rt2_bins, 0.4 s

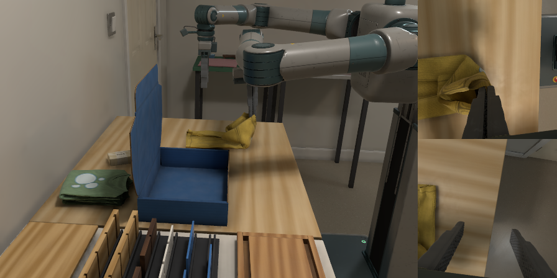R 668 -196 166, 0 0 -100, 0 -100 0, 79. L 483 10 108, -8 -1 -100, -99 -9 8, 2. Base. Camera 581 1382 557, 4 -93 -37, -100 -5 3

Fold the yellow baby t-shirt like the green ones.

0 128 128 128 128 128 128 98 107 126 109 128 122 128 253 128 128 128
